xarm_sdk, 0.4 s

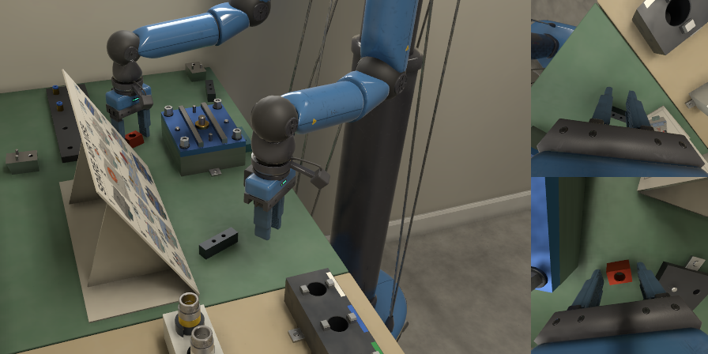R 448 -187 879, 0 0 -100, 95 32 0, 60. L 362 320 952, 0 0 -100, 86 50 0, 27. Base. Camera 829 1117 1711, -41 -71 -58, -88 47 4
right.set_servo_cartesian([448.3, -186.7, 879.3, -179.9, -0.1, 108.7])
right.set_gripper_position(545)
left.set_servo_cartesian([361.9, 319.8, 951.8, -180.0, 0.2, 120.2])
left.set_gripper_position(240)
base.move(0.0, 0.0, 0.0)

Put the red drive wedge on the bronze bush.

right.set_servo_cartesian([448.5, -186.8, 879.3, -180.1, 0.2, 109.1])
right.set_gripper_position(238)
left.set_servo_cartesian([361.9, 319.7, 952.0, -180.0, 0.2, 120.2])
